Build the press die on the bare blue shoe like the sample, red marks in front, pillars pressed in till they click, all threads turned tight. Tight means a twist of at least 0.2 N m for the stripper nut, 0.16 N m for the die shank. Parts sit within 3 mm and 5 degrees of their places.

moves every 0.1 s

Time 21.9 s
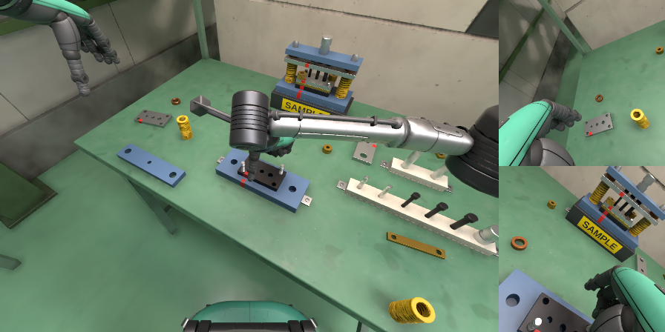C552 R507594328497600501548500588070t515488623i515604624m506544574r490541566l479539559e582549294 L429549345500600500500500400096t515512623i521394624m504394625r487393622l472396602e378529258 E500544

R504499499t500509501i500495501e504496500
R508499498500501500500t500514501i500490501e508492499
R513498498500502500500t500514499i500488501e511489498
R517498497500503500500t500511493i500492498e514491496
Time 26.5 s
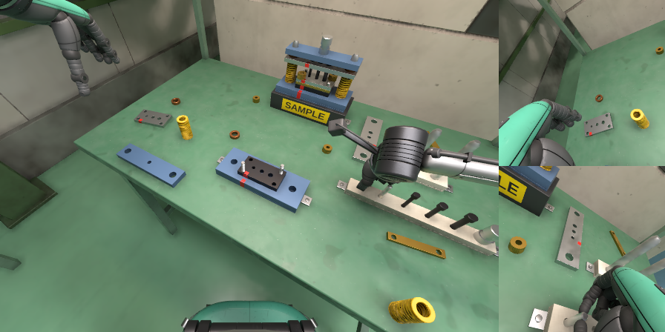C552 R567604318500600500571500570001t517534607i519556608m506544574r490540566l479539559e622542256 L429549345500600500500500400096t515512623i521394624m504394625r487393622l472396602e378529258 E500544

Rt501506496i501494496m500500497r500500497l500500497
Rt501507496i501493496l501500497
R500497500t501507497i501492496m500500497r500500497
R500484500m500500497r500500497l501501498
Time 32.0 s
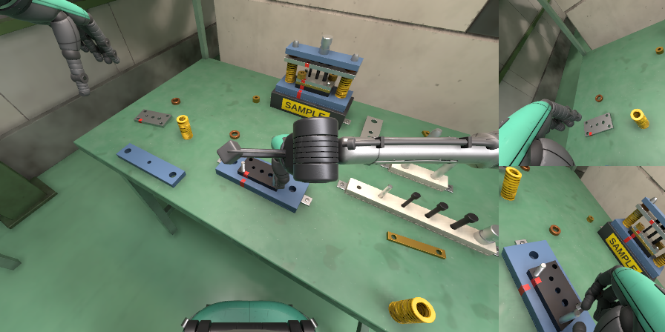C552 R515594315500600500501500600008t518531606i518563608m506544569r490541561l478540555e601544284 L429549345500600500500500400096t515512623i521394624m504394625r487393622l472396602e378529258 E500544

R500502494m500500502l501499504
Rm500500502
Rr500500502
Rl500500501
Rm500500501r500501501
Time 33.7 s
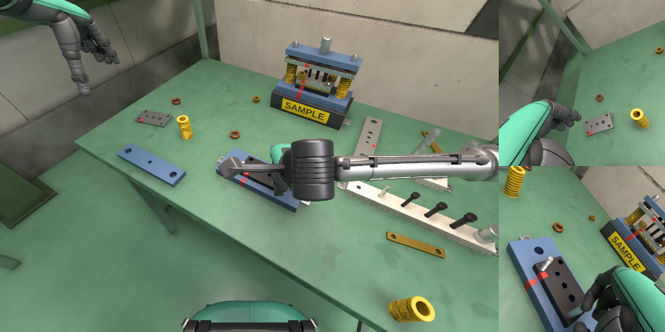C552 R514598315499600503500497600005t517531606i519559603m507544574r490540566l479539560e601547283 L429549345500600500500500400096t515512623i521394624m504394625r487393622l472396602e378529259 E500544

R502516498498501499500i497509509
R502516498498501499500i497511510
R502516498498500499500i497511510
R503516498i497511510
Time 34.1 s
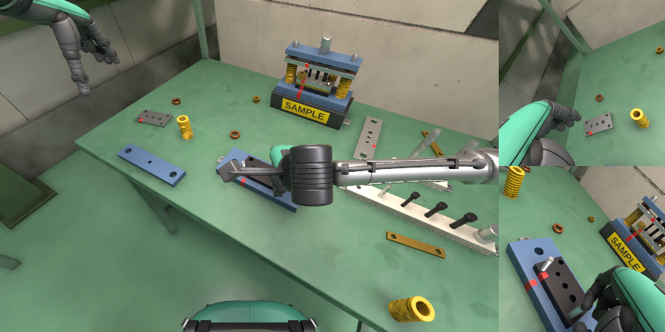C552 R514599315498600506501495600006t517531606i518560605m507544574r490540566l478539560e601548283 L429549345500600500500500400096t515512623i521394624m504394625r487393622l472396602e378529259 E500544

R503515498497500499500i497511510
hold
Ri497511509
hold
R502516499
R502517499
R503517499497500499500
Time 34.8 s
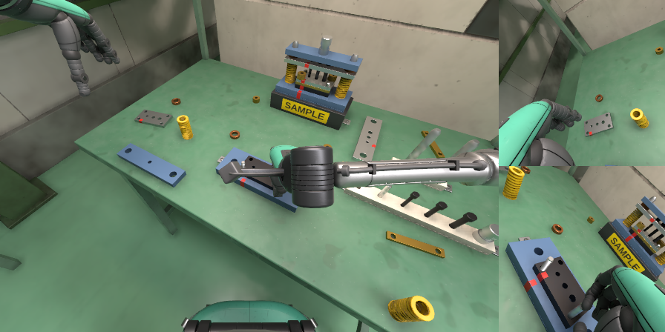C552 R514599315498600506501494600007t517531606i518561606m507544574r490540566l479539560e601548283 L429549345500600500500500400096t515512623i521394624m504394625r487393622l472396602e378529259 E500544

R503518498
R502518498497500499500
R502517499i497511509
R502517499497500499500
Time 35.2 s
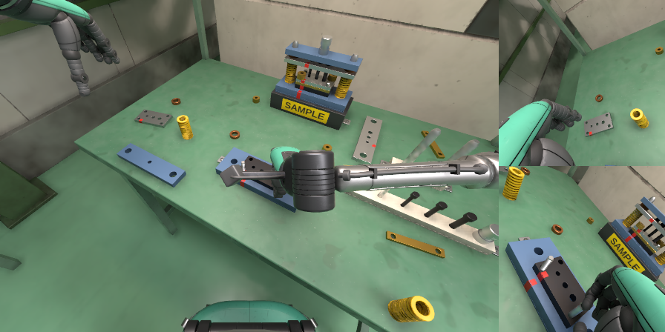C552 R514600315498600507501493600007t517531606i518561606m507544574r490540566l478539560e601549283 L429549345500600500500500400096t515512623i521394624m504394625r487393622l472396602e378529259 E500544

R502518499
R502518499497500499500
hold
Ri497512509
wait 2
R502519498
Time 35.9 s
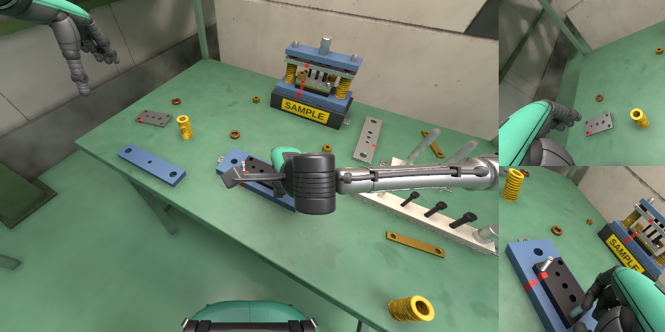C552 R514600315497600509500491600007t517531606i518561606m507544574r490540566l479539560e602549282 L429549345500600500500500400096t515512623i521394624m504394625r487393622l472396602e378529259 E500544

hold
R502520498
R501519499i497512509
R501520499
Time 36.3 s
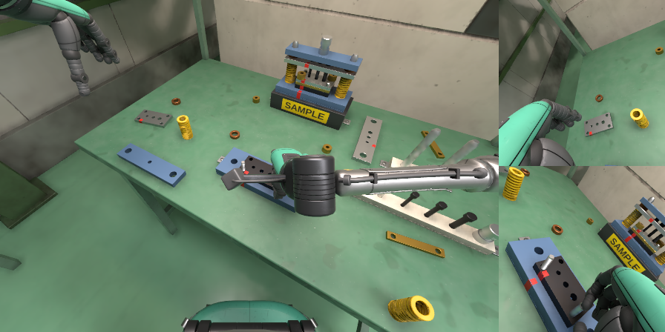C552 R514601315497600509501491600007t517531606i518562606m507544574r490540566l479539560e602549282 L429549345500600500500500400096t515512623i521394624m504394625r487393622l472396602e378529259 E500544

hold
hold
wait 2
R501511499t500497501i497516509
R501503499i496517509
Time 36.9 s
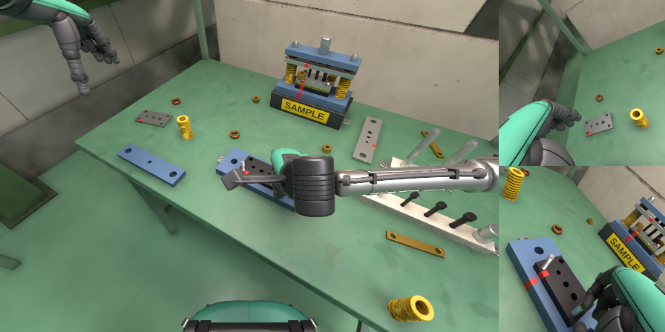C552 R514601314497600508501492600008t517530606i518563606m507544574r490540566l478539560e602549282 L429549345500600500500500400096t515512623i521394624m504394625r487393622l472396602e378529259 E500544

R501493501i497516508
R503485502498502499500t500499500i497515506
R515479501498511500500i499504501
R529477499498521501500i502491495e508488495
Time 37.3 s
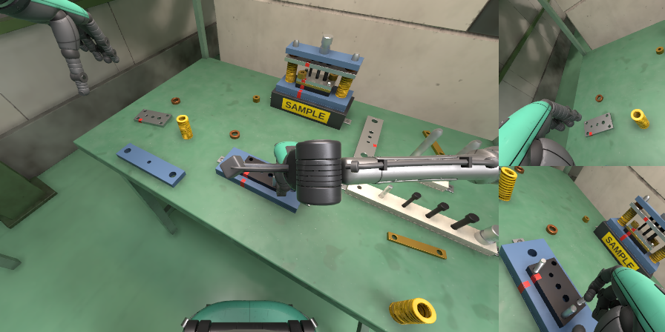C552 R517594314498600506507495600019t517528607i515579614m507544574r490540566l479539560e602547281 L429549345500600500500500400096t515512623i521394624m504394625r487393622l472396602e378529258 E500544

R544484498497528501500i502488495e515490488
R554492497497531500500i502491496e521494481
R559497497497532499500i501496498e523496476
R559497497497532499500e522494474
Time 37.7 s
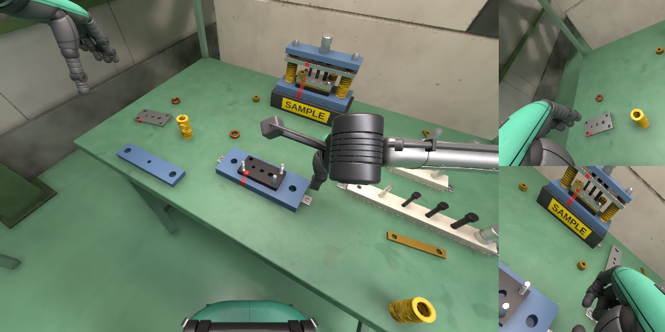C552 R538590313499600502548498587012t517528607i517567608m507544574r490540566l479539560e611544274 L429549345500600500500500400096t515512623i521394624m504394625r487393622l472396602e378529258 E500544

R559498496498533499500e522493473
R560498496498533499500
R560499497497533499500
R557501497497532498500
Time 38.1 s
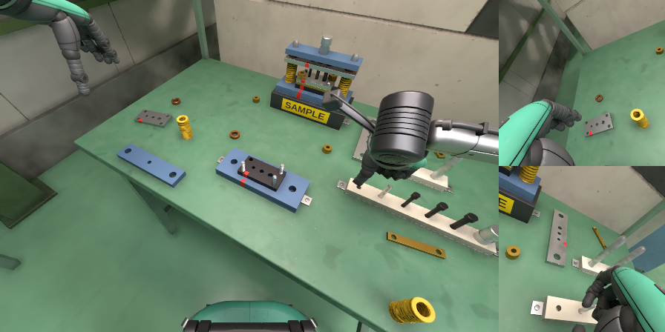C552 R563589312500600499583501555012t517528607i518566608m507544574r490540566l479539560e619541262 L429549345500600500500500400096t515512623i521394624m504394625r487393622l472396602e378529258 E500544

R547508497498528498500e509493483
R534516497499523498500e505494491
R518518498499514498500
R506516499
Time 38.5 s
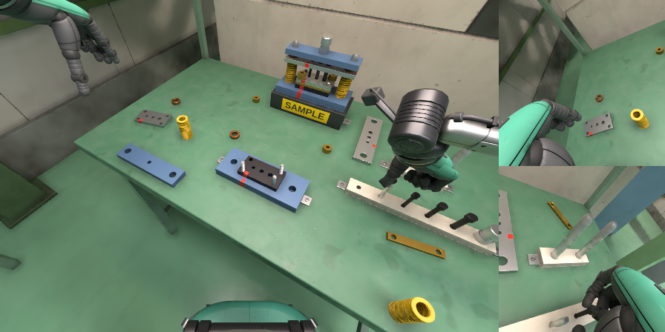C552 R578594311501600496597500525012t517528607i518566608m507544574r490540566l479539560e622539257 L429549345500600500500500400096t515512623i521394624m504394625r487393622l472396602e378529258 E500544

R501509500
R500503500
hold
hold
R498503501503499501500
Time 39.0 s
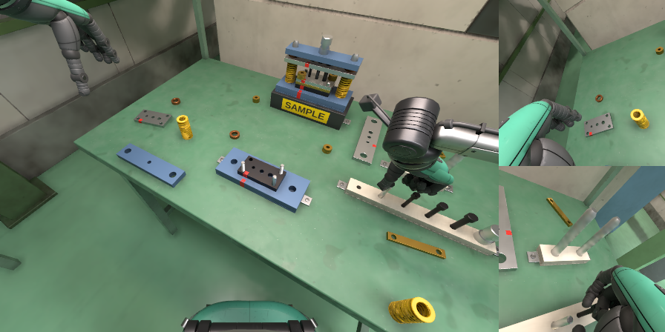C552 R578597311502600496597499524012t517528607i518566608m507544574r490540566l479539560e622540257 L429549345500600500500500400096t515512623i521394624m504394625r487393622l472396602e378529258 E500544

R497508502505499502500
R498515502
R500519500
R500514500
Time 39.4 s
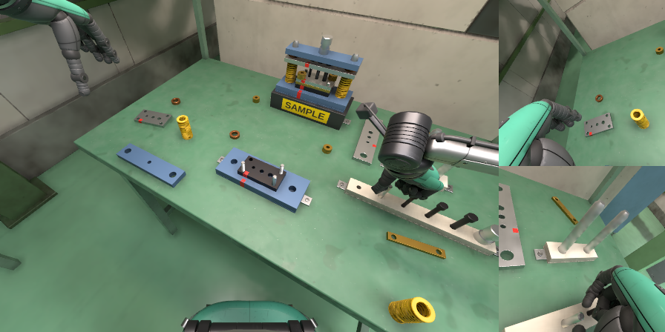C552 R578603312500600500597500525012t517528607i518566608m507544574r490540566l479539560e622542256 L429549345500600500500500400096t515512623i521394624m504394625r487393622l472396602e378529258 E500544

R500505500
hold
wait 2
Rt500501500i500497500
Rt500503500i500495500
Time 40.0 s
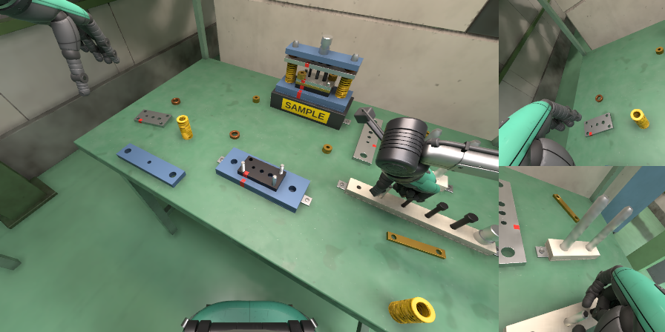C552 R578604312500600500597500525012t517528607i518566608m507544574r490540566l479539560e622542256 L429549345500600500500500400096t515512623i521394624m504394625r487393622l472396602e378529258 E500544

Ri500495500
Rt501503500i501495500
Rt501503500i501495500
Rt500503500i500495500
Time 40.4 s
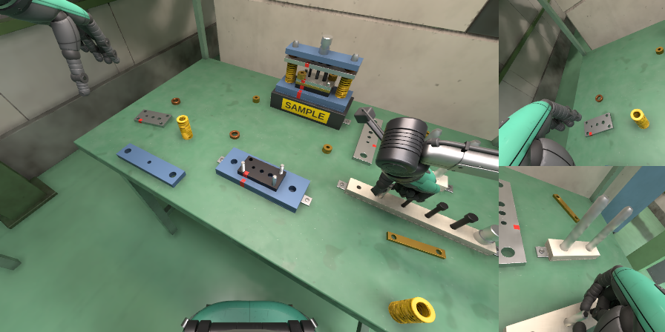C552 R578604312500600500597500525005t518532607i518559608m507544574r490540566l479539560e622542256 L429549345500600500500500400096t515512623i521394624m504394625r487393622l472396602e378529258 E500544

Rt500503500i501495500
Rt500503500i501495500
Rt500499499i500499499
Rt500502497i500497497m500500499r500500498l500500499
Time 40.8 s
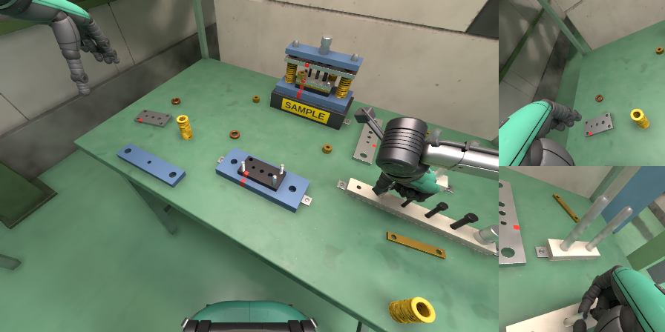C552 R578604312500600500597500525001t518533607i519555609m507544574r490540566l479539560e622542256 L429549345500600500500500400096t515512623i521394624m504394625r487393622l472396602e378529258 E500544

Rt501506496i501494496m500500497r500500497l501500497
Rt501508496i501494496
R500497500t501507497i502493496m500500497r500500497l501501497
R500484500t500506498i501493497m500500497r500500497l501501497
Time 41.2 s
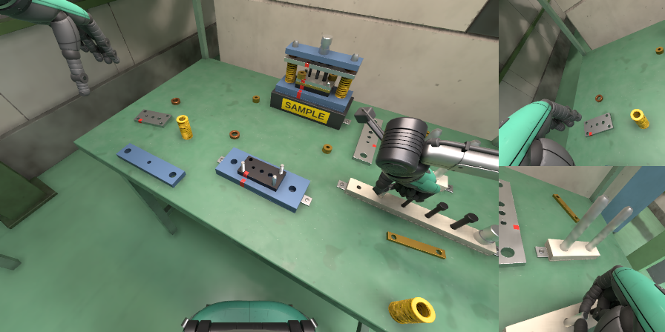C552 R578604312500600500597500525000t518535605i519555607m507544571r490540563l479539556e622542256 L429549345500600500500500400096t515512623i521394624m504394625r487393622l472396602e378529258 E500544

R497471501t500503499i500495498m500500497r500500497
R484468510t500502499i500496498m500500497r500500497l500500498e493491518
R469473522500500501500t501503499i501496498m500500497l500500498e481486538
R457483531t501504498i501495497m500500497r500501498e471483550
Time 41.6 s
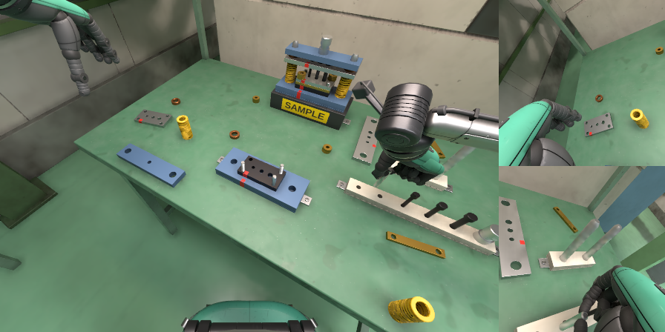C552 R571592316499600501597500525000t518535606i519555608m507544567r491540559l479540553e618538264 L429549345500600500500500400096t515512623i521394624m504394625r487393622l472396602e378529259 E500544

R450491534t501505498i501494497m500500497r499501498l500501498e462484553
R446495533i501493496e456485550
R444495530t501506497m500501498r499501498e450478545
R442495524t501507497i502493496l500501499e447471538
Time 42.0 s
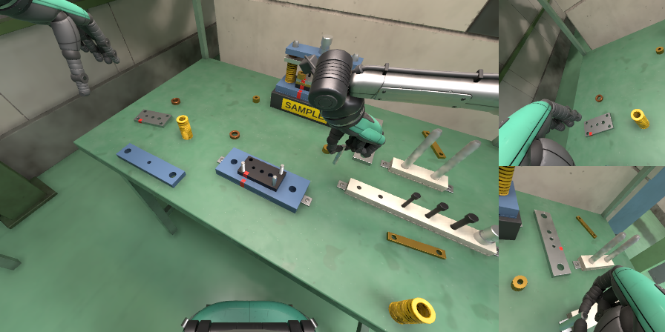C552 R549589330500600500597500525000t518535606i519555608m507544564r490541557l479541552e599530286 L429549345500600500500500400096t515512623i521394624m504394625r487393622l472396602e378529258 E500544

R440494519r500501499e442465531
R439494513r500502499e439464523
R438495507500499501500e435467516
R437496503e438478510
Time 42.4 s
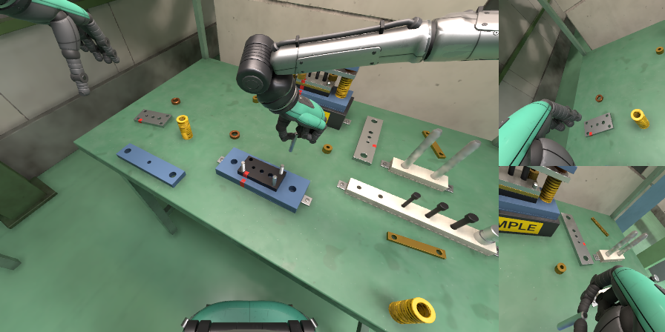C552 R523587336500600500597500525000t518535606i520555608m507545563r490543556l478542551e573516296 L429549345500600500500500400096t515512623i521394624m504394625r487393622l472396602e378529258 E500544

R439498501e442494507
R451506500
R465514500
R483517500
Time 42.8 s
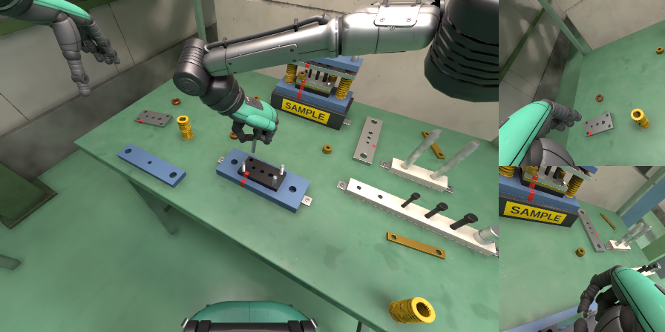C552 R502590336500600500597500525000t518535606i520555608m507545563r490543556l478542551e552517299 L429550345500600500500500400096t515512623i521394624m504394625r487393622l472396602e378529258 E500544

R495512500
R501506500
R501502499
hold
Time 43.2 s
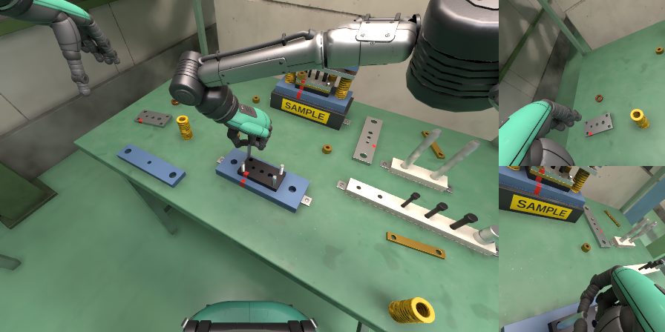C552 R501593336500600500597500525000t518535606i520555608m507545563r490543556l478542551e551519299 L429550345500600500500500400096t515512623i521394624m504394625r487393622l472396602e378529258 E500544

hold
hold
R500501500500500499500
R501502500500500498500
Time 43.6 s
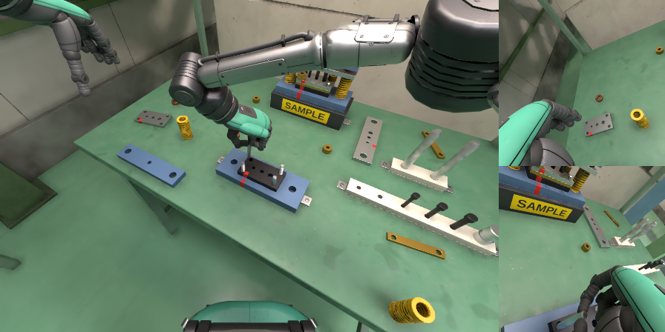C552 R501594336501600500597499525000t518535606i520555608m507545563r490543556l478542551e550520299 L429550345500600500500500400096t515512623i521394624m504394625r487393622l472396602e378529258 E500544

R501502499500500497500
R501502499499500497500
R501502500499500497500
R501502500500500497500
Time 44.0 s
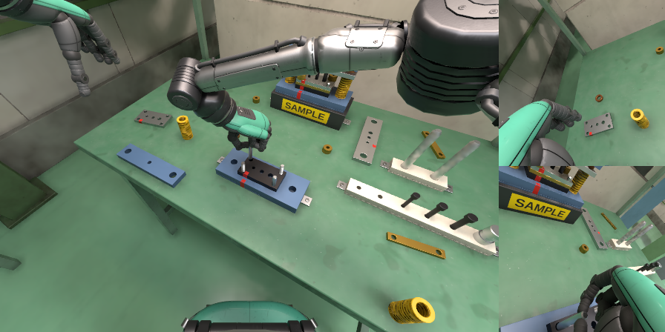C552 R501595336505600499597495525000t518535606i520555608m507545563r490543556l478542551e548521299 L429550345500600500500500400096t515512623i521394624m504394625r487393622l472396602e378529258 E500544

R500503500500500497500
R500503499
R501504500500501499500
R501505500t502507497i500492495
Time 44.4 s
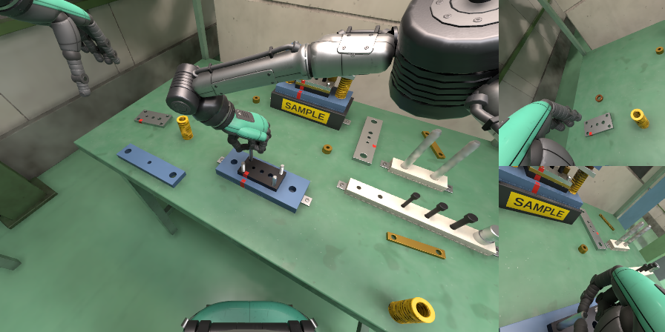C552 R502596336508600499597493525000t518535606i520555608m507545563r490543556l478542551e547522299 L429550345500600500500500400096t515512623i521394624m504394625r487393622l472396602e378529258 E500544

R500505500
R500505499
R500505499
R500504500t502505498i501494496
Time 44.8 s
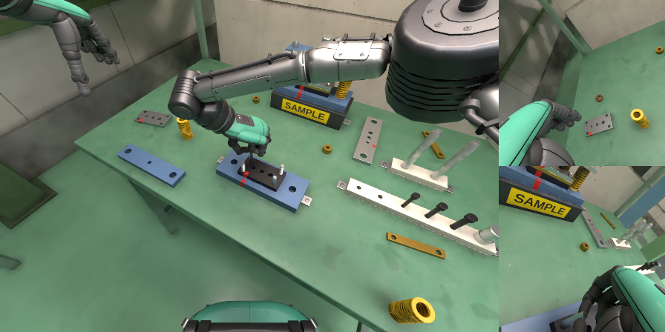C552 R502599336508600499597493525000t519535606i519555608m507545563r490543556l478542551e546523300 L429550345500600500500500400096t515512623i521394624m504394625r487393622l472396602e378529258 E500544

R500504500t501503499i501496498e502507501
R500504500t500502499i500497498m500500501r500500501l500500501e502511502
R501503500
R500499500t500503499i501496498r500499501
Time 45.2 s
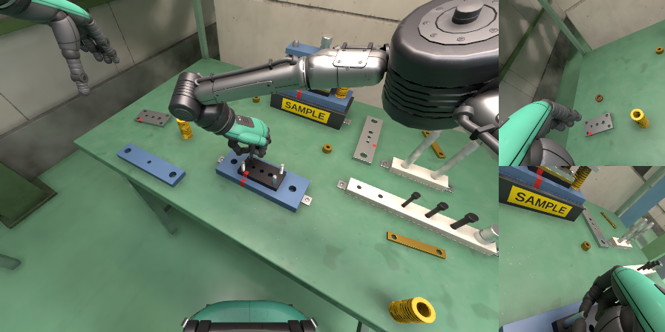C552 R502600336508600499597493525000t519534606i519555608m507545564r490543557l478542551e547526300 L429549345500600500500500400096t515512623i521394624m504394625r487393622l472396602e378529258 E500544

L500500500
Rr500500499
Rm500500499l500500499
Ri500495497
hold
Rt500503499i501496498
